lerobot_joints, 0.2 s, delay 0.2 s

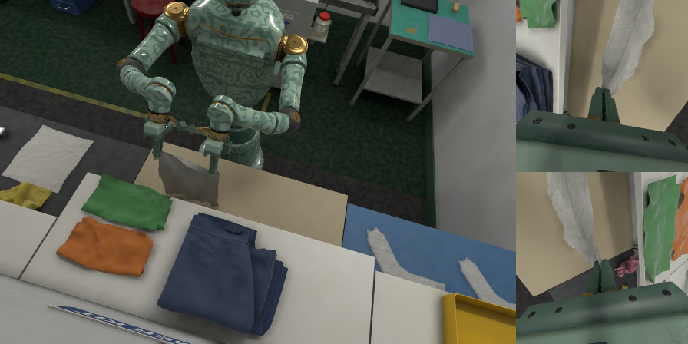R joints 89 16 -58 82 93 -124 4, 628 -92 345, 52 1 -85, 85 0 52, 2. L joints 84 14 -51 83 91 -131 5, 627 102 343, 51 0 -86, -86 0 -51, 3. Torso joints 344. Base. Camera 1035 282 1198, -46 -3 -89, -27 96 10
{"right_j1.pos": 88.5, "right_j2.pos": 16.2, "right_j3.pos": -58.3, "right_j4.pos": 82.3, "right_j5.pos": 92.8, "right_j6.pos": -123.6, "right_j7.pos": 4.4, "right_grip.pos": 2, "left_j1.pos": 84.0, "left_j2.pos": 14.5, "left_j3.pos": -50.9, "left_j4.pos": 83.0, "left_j5.pos": 91.2, "left_j6.pos": -130.8, "left_j7.pos": 4.9, "left_grip.pos": 2, "t1.pos": 343.6, "forward.pos": 0.0, "left.pos": 0.0, "turn_left.pos": 0.0}

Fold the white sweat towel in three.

{"right_j1.pos": 89.5, "right_j2.pos": 19.3, "right_j3.pos": -61.7, "right_j4.pos": 88.6, "right_j5.pos": 105.6, "right_j6.pos": -130.0, "right_j7.pos": 14.4, "right_grip.pos": 2, "left_j1.pos": 85.2, "left_j2.pos": 18.3, "left_j3.pos": -55.3, "left_j4.pos": 89.6, "left_j5.pos": 106.3, "left_j6.pos": -137.9, "left_j7.pos": 17.2, "left_grip.pos": 2, "t1.pos": 343.7, "forward.pos": -0.1, "left.pos": 0.0, "turn_left.pos": 0.0}
